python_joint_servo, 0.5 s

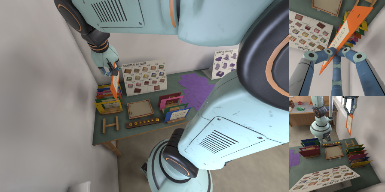R joints -11 -11 104 -18 67 -33, 408 5 459, 30 -22 -93, 66 75 4, 0, tips 0 -10 146, 5 3 146, -6 3 146. Torso joints 302. Base. Head -43 50. Camera 27 157 731, 47 -45 -76, -69 -73 0
arm.servo_j([-0.190, -0.190, 1.808, -0.317, 1.168, -0.569])
arm.gripper.move(0.000)
arm.move_thumb(0.000, -0.010, 0.146)
arm.move_index(0.005, 0.003, 0.146)
arm.move_middle(-0.006, 0.003, 0.146)
torso.move(0.302)
base.move(0.000, 0.000, 0.000)
head.move(-0.757, 0.865)

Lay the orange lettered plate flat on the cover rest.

arm.servo_j([-0.508, -0.110, 2.080, -0.777, 0.861, -0.625])
arm.gripper.move(0.001)
arm.move_thumb(0.000, 0.002, 0.140)
arm.move_index(-0.010, -0.006, 0.135)
arm.move_middle(0.008, -0.005, 0.136)
head.move(-0.755, 0.865)
